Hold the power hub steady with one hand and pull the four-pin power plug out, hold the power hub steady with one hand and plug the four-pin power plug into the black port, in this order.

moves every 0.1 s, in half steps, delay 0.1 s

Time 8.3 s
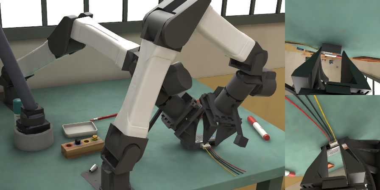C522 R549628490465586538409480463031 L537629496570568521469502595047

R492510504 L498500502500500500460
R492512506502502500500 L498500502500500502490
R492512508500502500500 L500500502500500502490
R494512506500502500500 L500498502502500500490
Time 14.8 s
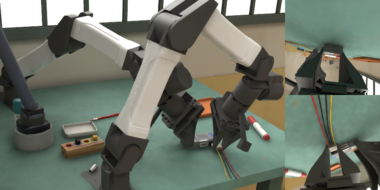C522 R555631490470587539406480473022 L535631496568570520470501596044

R498500504
hold
hold
R498500502500502500500 L409580519
R496500502500504500500
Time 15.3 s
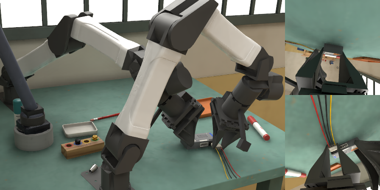C522 R554631491470587540406480473022 L535631496568570520470501596044

R496500506502504500500
R497500510504500502500 L409580517509512552500
R497500512506498502500
R497502514506496500500
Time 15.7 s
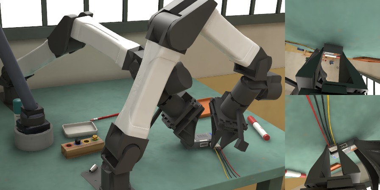C522 R554631491470586540406479474022 L535632496568570520471501596044

R495500516508492500500 L409580515
R495498520510488499500 L407580515509512552500
R497496526512488501500 L407582515
R500494534514492503500 L407582515509514554500
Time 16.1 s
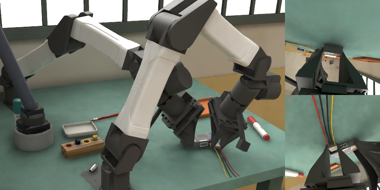C522 R554631492469586539407481468022 L535631496568570520471501596044

R500494532514496503500 L407582515
hold
hold
R495484556528498504500 L418576474494522544500
R492476583542498506500 L430568434480530537500
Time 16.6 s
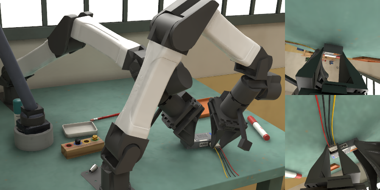C522 R554631493467586539408480466022 L535631495568570520471501596044

R489468601553498509500 L442558397468538532500
R486462615563500513500 L455544366455546526500
R484458617565510514500 L476520349447548515500
R482454619565516516500 L493498336440550503500
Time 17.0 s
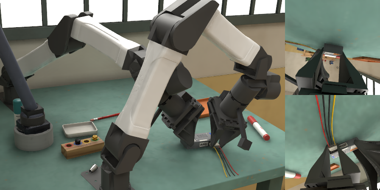C522 R553631494467585540408480466022 L535631493569570518472503596044

R485458623569494510500 L497494336438550501500
R487460627570472506500
R487456623569490512500 L495498336
R482452619565518520500
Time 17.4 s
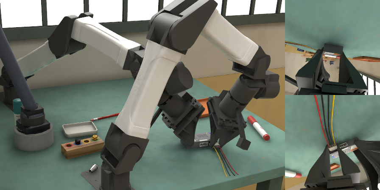C522 R553631495466586539409481462022 L536630493569570518472503596044

R483456623567506516500
R487460625571478508500
R487456623571488510500
R484454617567516518500
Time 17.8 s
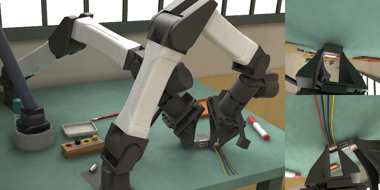C522 R553631496466586538410481461022 L536630493569570518472503596044

R484456617567516518500
R486458619567498514500
R487458621567492512500
hold
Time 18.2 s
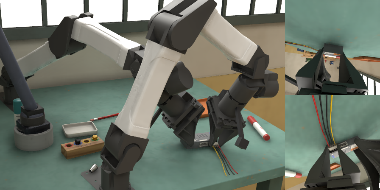C522 R553631496467586540408481466022 L536630493569570518473502596044

hold
R489458621569490510500
R489460623569484510500
R486458619569500514500
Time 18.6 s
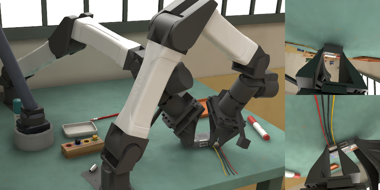C522 R553631496466586538409481463022 L536630493569570518472503596044

R486456617567516516500
R486458617567512516500
R488460613565498513500 L490504344442548505500
R493470593553494509500 L462538396461538520500
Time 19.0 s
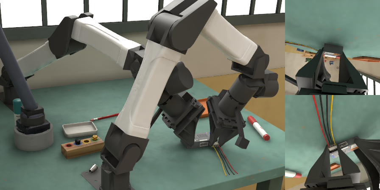C522 R553631496468586540407481467022 L536630493569570518472502596044

R495480564536496506500 L433572452484526537500
R500492530516500503500 L421582490498516544500
R504500496498502502500 L419584516507510548500
R511506479490502499500 L421580522508508546500
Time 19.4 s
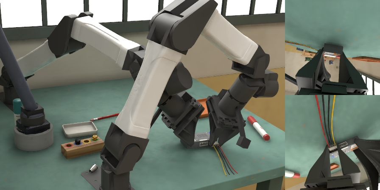C522 R553631495467586538408480466022 L535631495568570521470501595044

R516510469486502493500 L425576522506506544500
R514510471486500493500 L433568522506504540500
R513510475 L441556517508504534500
R507506488494500496500 L454544508505506526500
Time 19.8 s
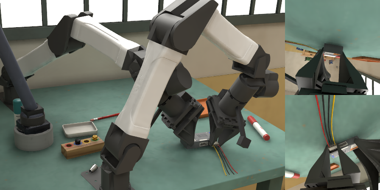C522 R554632494467587537408479466022 L536631496569569521469501595044

R500504498500500498500 L474528501503504516500
R500504500500500500500 L488510497502504508500
L502494498500500500500
L504494498500500498500
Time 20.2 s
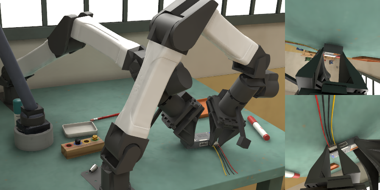C522 R553631494466586538408479466022 L536629496570569521469501595044

L504496498
hold
hold
R502504498498500498511 L504498498500500498513
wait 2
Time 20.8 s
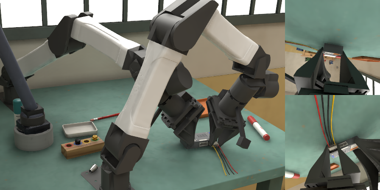C522 R553631494466586538408479466033 L536629496570568521469501595057

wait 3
R508498496 L500494498
R508488494 L492484496
R510470491 L480468495
R511452489500500498500 L470452498
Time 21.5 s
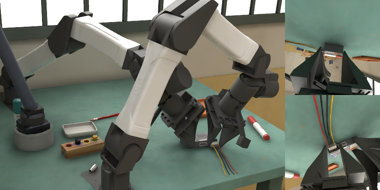C522 R553630493467586538408479466033 L535627495570568521469502595057

R515434487 L464442502
R521422485 L462436508
R523422485 L467440514
R517434487 L475450517
